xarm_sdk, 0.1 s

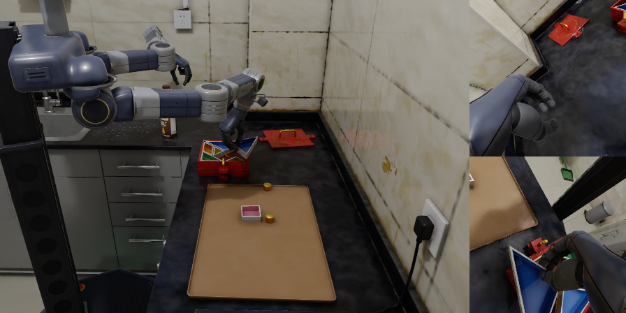R 542 -70 108, 21 1 -98, -98 -7 -21, 0, tips 15 41 124, 24 54 125, 6 54 125, -10 42 56, -22 42 51. L 514 481 201, 0 0 -100, -90 43 0, 18, tips 15 -31 124, 23 -64 126, 6 -64 125, -10 -40 66, -21 -39 60. Base. Camera 26 -1188 684, 37 81 -45, 91 -41 0
right.set_servo_cartesian([541.6, -69.6, 108.0, -168.0, 0.0, -86.0])
right.set_gripper_position(0)
right.move_thumb(14.9, 41.0, 123.9)
right.move_index(24.1, 54.1, 124.7)
right.move_middle(6.5, 54.1, 125.0)
right.move_ring(-9.7, 42.4, 56.1)
right.move_little(-21.9, 41.8, 50.8)
left.set_servo_cartesian([514.4, 481.3, 201.5, 179.9, 0.0, -115.5])
left.set_gripper_position(160)
left.move_thumb(14.8, -30.6, 124.3)
left.move_index(23.4, -63.6, 125.6)
left.move_middle(5.8, -63.5, 125.2)
left.move_ring(-10.0, -40.1, 66.2)
left.move_little(-21.1, -38.8, 59.6)
base.move(0.0, 0.0, 0.0)

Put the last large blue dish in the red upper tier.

right.set_servo_cartesian([543.8, -35.6, 103.0, -168.2, -0.1, -73.8])
right.move_thumb(16.9, 59.6, 116.6)
right.move_index(21.8, 46.0, 121.5)
right.move_middle(5.7, 46.0, 121.0)
right.move_ring(-9.8, 42.6, 55.9)
right.move_little(-21.6, 41.8, 50.8)
left.set_servo_cartesian([514.2, 481.7, 201.1, 179.9, 0.0, -115.5])
left.set_gripper_position(162)
left.move_thumb(14.8, -30.7, 124.4)
left.move_index(23.4, -64.1, 125.6)
left.move_middle(5.8, -63.7, 125.2)
left.move_little(-20.9, -38.7, 59.6)
